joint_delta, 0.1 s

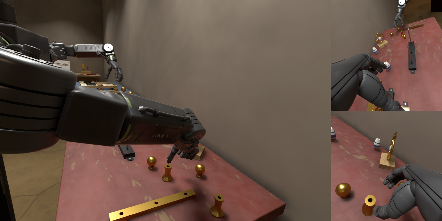R joints 80 60 -98 88 121 -39 -14, 543 -227 96, -22 37 -90, 86 51 -1, 46, tips 13 10 105, 20 69 105, 5 69 105, -9 34 55, -18 32 50. L joints 48 99 -43 98 135 -81 -44, 370 421 277, -22 -19 -95, -65 76 0, 81, tips 13 10 103, 18 -89 104, 3 -90 105, -11 -90 102, -24 -88 86. Torso joints 719. Camera 336 -674 386, 33 91 -27, 94 -32 7

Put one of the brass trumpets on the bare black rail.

R481494502493500514488501t500499500i500500500m500500501r500500500l500500500
